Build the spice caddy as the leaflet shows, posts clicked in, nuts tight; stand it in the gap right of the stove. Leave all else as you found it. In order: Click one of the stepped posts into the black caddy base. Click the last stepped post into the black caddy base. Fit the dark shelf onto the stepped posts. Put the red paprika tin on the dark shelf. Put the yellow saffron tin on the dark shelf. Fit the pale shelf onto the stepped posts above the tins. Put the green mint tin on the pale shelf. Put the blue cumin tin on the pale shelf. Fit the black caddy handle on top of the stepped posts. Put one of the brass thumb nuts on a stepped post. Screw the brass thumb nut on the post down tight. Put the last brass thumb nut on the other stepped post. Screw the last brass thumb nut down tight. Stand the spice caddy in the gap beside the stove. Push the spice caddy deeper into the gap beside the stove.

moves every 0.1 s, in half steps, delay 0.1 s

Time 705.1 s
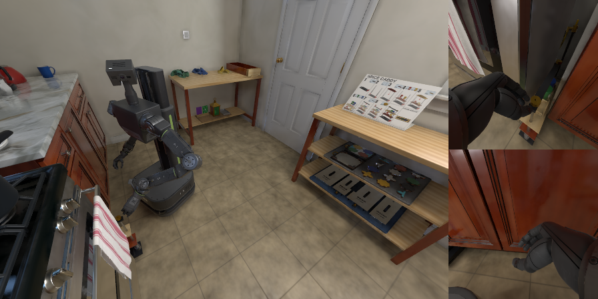C537 R278744511525571434407500464024t513521604i518558606m503558605r489558603l477560591e328661582 L361711390436576513513494599007t512472605i517452605m503452605r490452602l477428592e459647422

L535574527483526506500t500498500i501500500m500501500l500499499
L529590528475526507500t500494498i500503499m500501499l500505499
L525600527467522506500t501488496i499506498m500502499l500510499
L517596524465516505500t500502501i500498501m500499501l499515500
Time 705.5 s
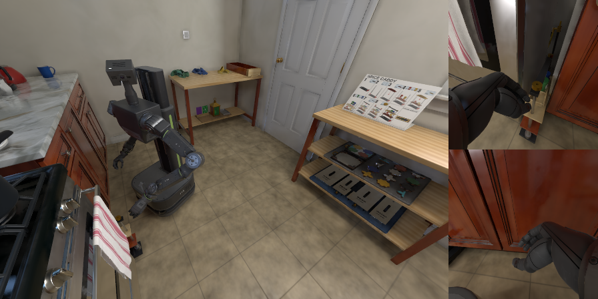C537 R278744511525571434407500464024t513521604i518558606m503558605r489558603l477560591e328661582 L366722394435574516528503596001t513467604i518454605m503454605r490452602l477429593e461652430

L511586522466510501500m500498501l499513500
L506572517468504500500l500510500
L500560512472500500500i500499500l501508499
L499540508
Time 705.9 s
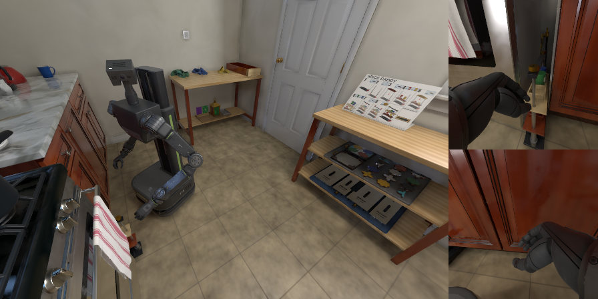C537 R278744511525571434407500464024t513521604i518558606m503558605r489558603l477560591e328661582 L368736397434575507535522591003t513468604i518453606m503453605r490452602l476446592e455671454

L499522506490498501500
hold
hold
hold
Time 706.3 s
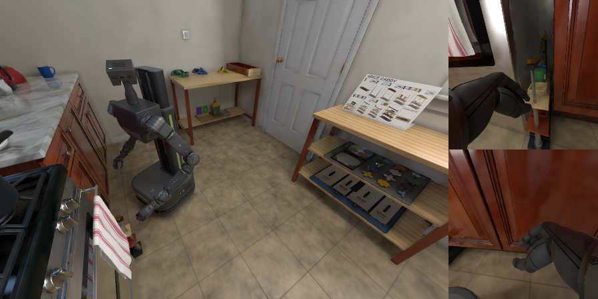C537 R278744511525571434407500464024t513521604i518558606m503558605r489558603l477560591e328661582 L368741398434575500534530589004t513469604i518453605m503452605r490452602l477451592e447678465

hold
R500502500 L500500500
R500510500e500510500 L500508500e500510500
R500522500e500522500 L500522500e500522500
R500536500e500536502 L498536500e500538500
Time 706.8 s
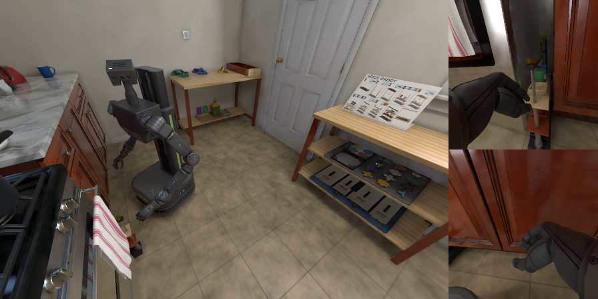C537 R278745511525571434407500464024t513521604i518558606m503558605r489558603l477560591e328662582 L368742398434575500534530589004t513469604i518453605m503452605r490452602l477451592e447678465

R500548500e500548500 L498548500e498550500
R500560500e501558496 L500560500e494558503
R500564500e503562494 L500564500e491560505
R500562500e501560496 L500562500e494558503
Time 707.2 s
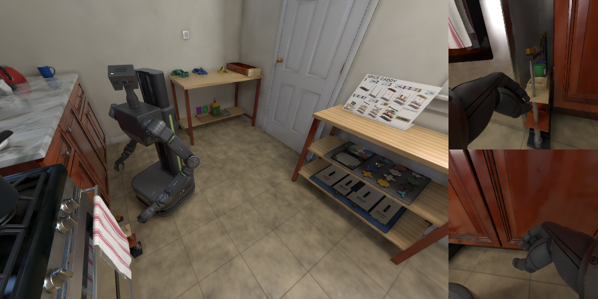C537 R278753511525571434407500464024t513521604i518558606m503558605r489558603l477560591e328672581 L368751398434575500534530589004t513469604i518453605m503452605r490452602l477451592e446688466

R500556500e500556498 L500558500e498556502
R500554498e500554500 L500556498e500554500
R500554498e500556500 L500554498e500554500
R500556500e500556498 L500556500e500556500
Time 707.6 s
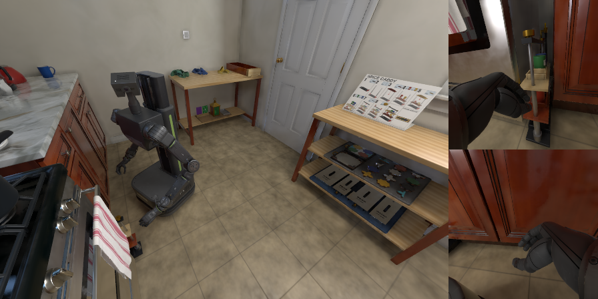C537 R278762511525571434407500464024t513521604i518558606m503558605r489558603l477560591e328679581 L368759398434575500534530589004t513469604i518453605m503452605r490452602l477451592e445695466

R500554500e500554500 L500552500e502554500
R500554500e500554500 L500554500e500554500
R500554500e500554500 L500554500e500554500
R500554500e500554500 L500556500e500554500
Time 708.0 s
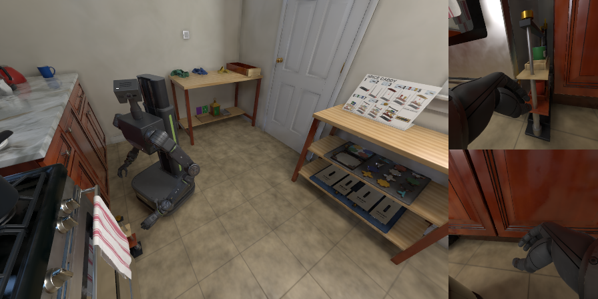C537 R278771511525571434407500464024t513521604i518558606m503558605r489558603l477560591e328688581 L368768398434575500534530589004t513469604i518453605m503452605r490452602l477451592e445704466

R498554500e500554500 L500554500e500554500
R498552500e500552502 L500552500e502552500
R500552500e500552500 L500552500e502554500
R500554500e500554500 L500554500e500554500
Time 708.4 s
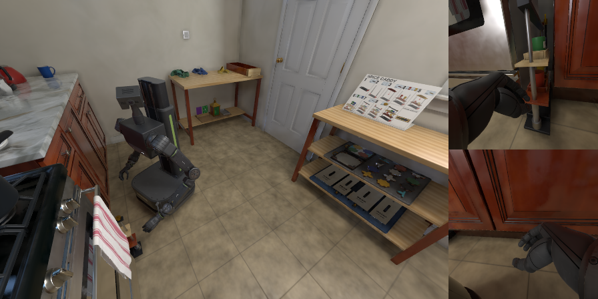C537 R278780511525571434407500464024t513521604i518558606m503558605r489558603l477560591e328697581 L368777398434575500534530589004t513469604i518453605m503452605r490452602l477451592e445713466

R500554500e500554500 L500554500e500554500
R500552500e500552502 L500552500e502552498
R500546500e499548506 L500546500e506550497
R500536500e497540510 L500536500e513542494
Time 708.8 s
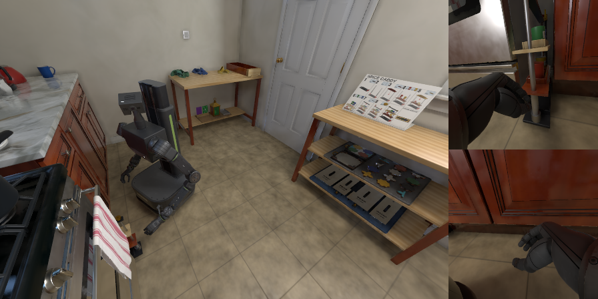C537 R278789511525571434407500464024t513521604i518558606m503558605r489558603l477560591e328706581 L368786398434575500534530589004t513469604i518453605m503452605r490452602l477451592e445722466

R500524500e497526508 L500524500e511528495
Re499512504 Le506514497
hold
hold
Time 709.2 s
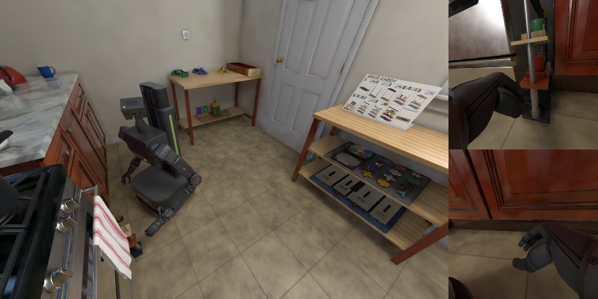C537 R278794511525571434407500464024t513521604i518558606m503558605r489558603l477560591e328711582 L368791398434575500534530589004t513469604i518453605m503452605r490452602l477451592e447728465

hold
hold
Le508494487
hold
Le515490476
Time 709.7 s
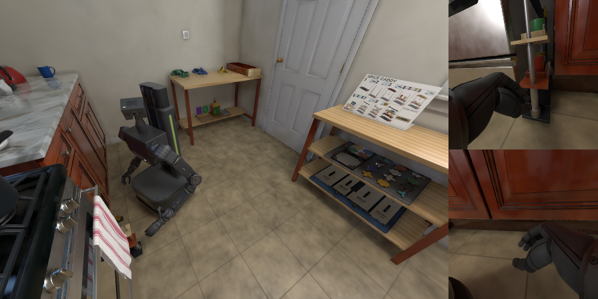C537 R278794511525571434407500464024t513521604i518558606m503558605r489558603l477560591e328711582 L368791398434575500534530589004t513469604i518453605m503452605r490452602l477451592e447727465

hold
L500500500e513490478
L498502502498500500500e505496491
L493504509494498499500e490506515
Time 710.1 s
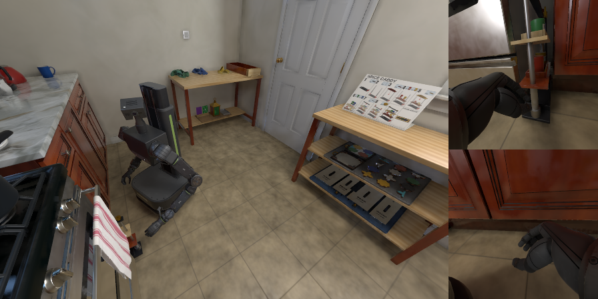C537 R278794511525571434407500464024t513521604i518558606m503558605r489558603l477560591e328711582 L368791398434575500534530589004t513469604i518453605m503452605r490452602l477451592e449726462

L486506514490494499500e475516539
L482506514486492498500
L479510509486492498500
L480516499484492500500
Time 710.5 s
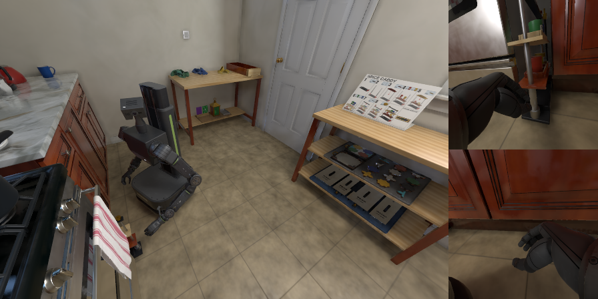C537 R278794511525571434407500464024t513521604i518558606m503558605r489558603l477560591e328711582 L366792400434575495532534588004t513469604i518453605m503452605r490452602l477451592e447728466

L481524493482492502500
L485530490482492502500
L487528490484492502500
L491518493
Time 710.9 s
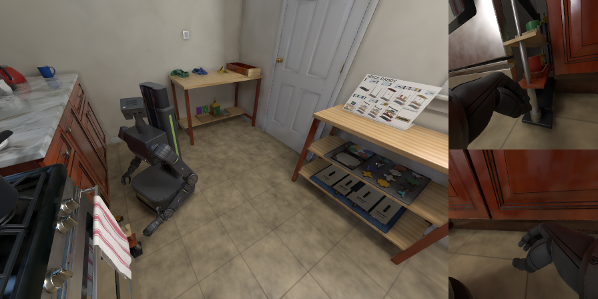C537 R278794511525571434407500464024t513521604i518558606m503558605r489558603l477560591e328711582 L363796399434574483528544585004t513469604i518453605m503452605r490452602l477451592e434734473

hold
hold
hold
L485500490
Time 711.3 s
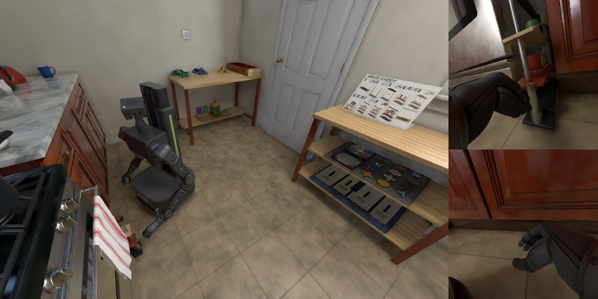C537 R278794511525571434407500464024t513521604i518558606m503558605r489558603l477560591e328711582 L362797398434573480526547584004t513469604i518453605m503452605r490452602l477451592e432735474

L470500480
L461500475
L461500475
L463500477
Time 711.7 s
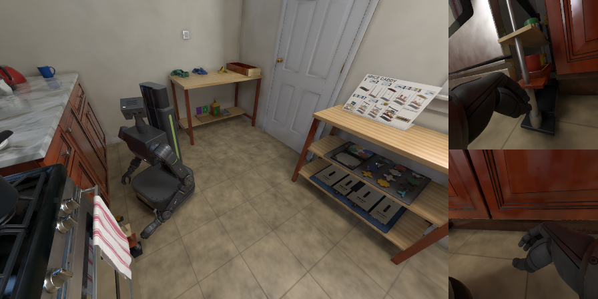C537 R278794511525571434407500464024t513521604i518558606m503558605r489558603l477560591e328711582 L358797395434573480526547584004t513469604i518453605m503452605r490452602l477451592e430736472

L464500479
L466500479
L463500477
L451498471
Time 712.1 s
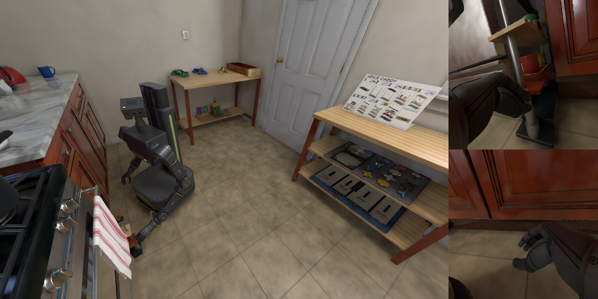C537 R278794511525571434407500464024t513521604i518558606m503558605r489558603l477560591e328711582 L353798392435573480526547584002t513469604i517455605m503454604r490452602l477451592e426738469

L437500461i501493502m500494503
L433500457i501492502m500493503
L429500454i501491503m500492504
L429500454i501490503m500491504
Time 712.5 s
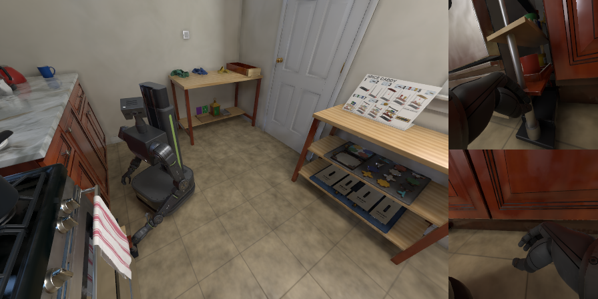C537 R278794511525571434407500464024t513521604i518558606m503558605r489558603l477560591e328711582 L344797386435573479526547584000t513469605i517458604m504457603r490452602l477451592e418740462

L427500454i501490503m500491504
L429498454i500490502
L429498454m500492502
L429498454
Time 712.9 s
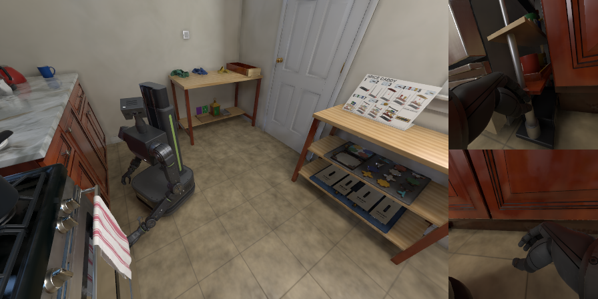C537 R278794511525571434407500464024t513521604i518558606m503558605r489558603l477560591e328711582 L334798380434573479526547584002t513469605i518454605m504454605r490452602l477451592e411741456

L429498454i501491502
L427496454m500494502
L429496454
L435496459
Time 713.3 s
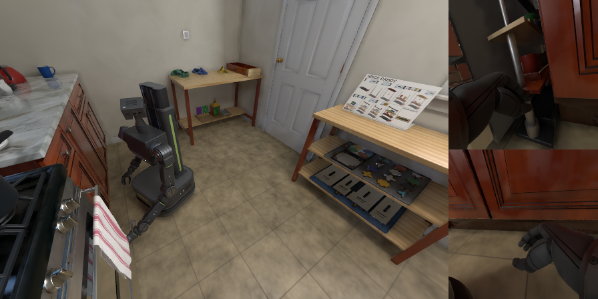C537 R278794511525571434407500464024t513521604i518558606m503558605r489558603l477560591e328711582 L324798372434573479526547585004t513469605i517453605m503451606r490452602l477451592e400740449

L446496467m500495501
L463496477m500496501
hold
Li501493502
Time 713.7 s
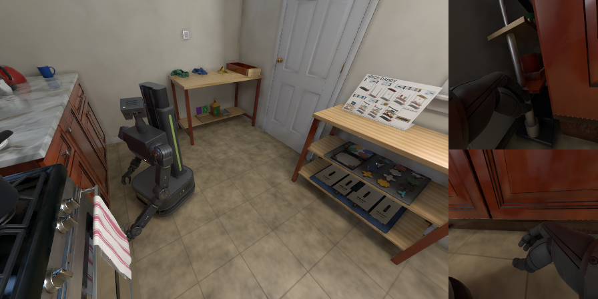C537 R278794511525571434407500464024t513521604i518558606m503558605r489558603l477560591e328711582 L315798367435573480526547584005t513469605i518452605m503451606r490452602l477451592e390737442

Lm500497501
hold
hold
L513496508t500506500i501486502m500490501r500494500l500494500
L536496521t500511500i501479501m500483500r500490500l500492500
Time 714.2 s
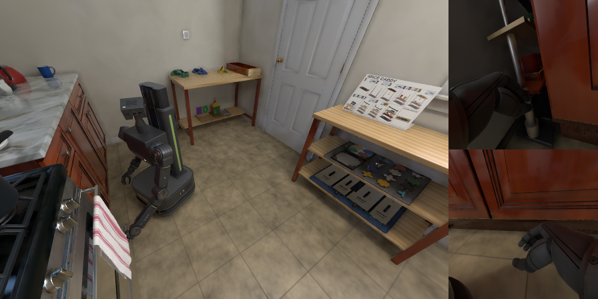C537 R278794511525571434407500464024t513521604i518558606m503558605r489558603l477560591e328711582 L315798367435573479526547585004t513469605i518453605m503452605r490452602l477450592e389737442

L562498534t500516500i501472499m500477499r500487500l500486500
L579498547t500513500i500476496m500487499r500489500l500488500
L588494552i499494499m500497500r500491500l500490500
L591484556i499507500m500503500
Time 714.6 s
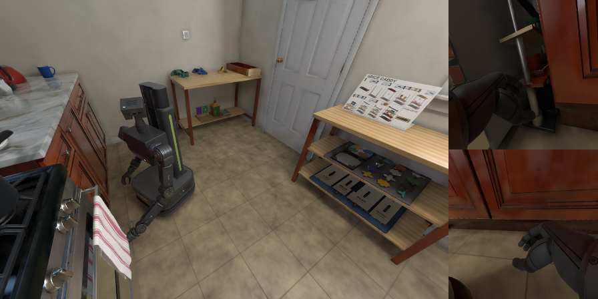C537 R278794511525571434407500464024t513521604i518558606m503558605r489558603l477560591e328711582 L324797372435573480526547584045t513485605i518423604m503430605r490437602l477436592e399739447

L591470556i500511501m500504500
L589460556m500502500
L586452552i500503500
L579450547
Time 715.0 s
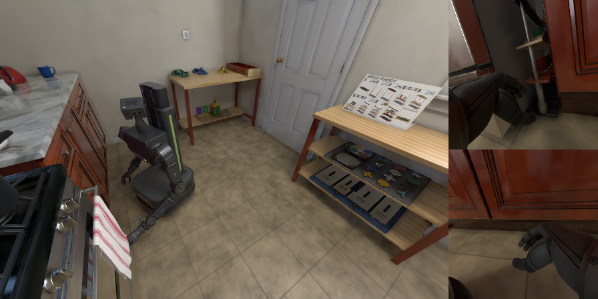C537 R278794511525571434407500464024t513521604i518558606m503558605r489558603l477560591e328711582 L341791382435573480526547584040t513487605i518434605m503434605r490434602l477432592e421739459

L563456539
L545466528
L526480516
L513490508
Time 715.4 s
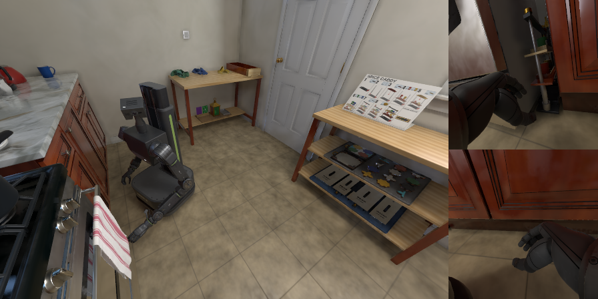C537 R278794511525571434407500464024t513521604i518558606m503558605r489558603l477560591e328711582 L349786387435573480526547584040t513487605i518434605m503434605r490434602l477432592e431736464

hold
hold
hold
hold
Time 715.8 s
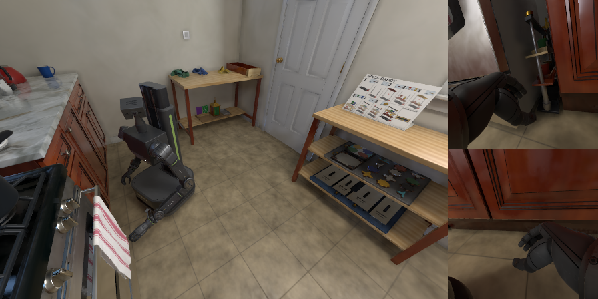C537 R278794511525571434407500464024t513521604i518558606m503558605r489558603l477560591e328711582 L350785388435573480526547584040t513487605i518434605m503434605r490434602l477432592e433735465

hold
hold
hold
hold
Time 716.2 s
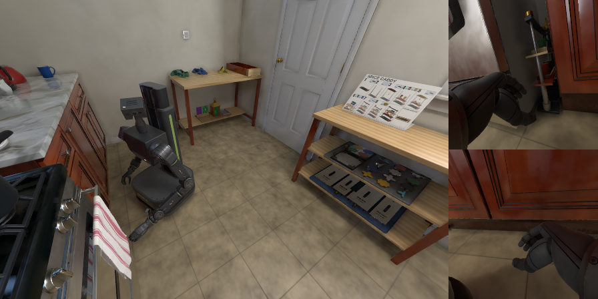C537 R278794511525571434407500464024t513521604i518558606m503558605r489558603l477560591e328711582 L350785388435573480526547584040t513487605i518434605m503434605r490434602l477432592e433735465

hold
hold
hold
hold
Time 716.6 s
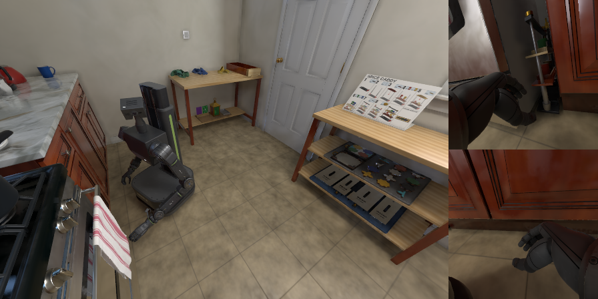C537 R278794511525571434407500464024t513521604i518558606m503558605r489558603l477560591e328711582 L350785388435573480526547584040t513487605i518434605m503434605r490434602l477432592e433735465

done
